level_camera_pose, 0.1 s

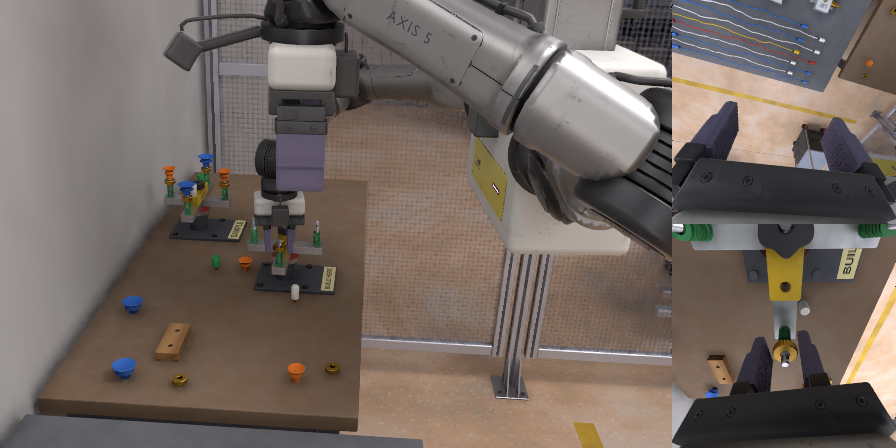R -91 610 1293, 0 100 0, 99 0 12, 31. L -24 205 618, 0 100 0, -4 0 100, 94. Base. Camera 1592, 1 40 92, 100 -4 0
R477653573500600500599500512031 L494551405500600500496500600094 B500500500

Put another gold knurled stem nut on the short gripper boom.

R478653573
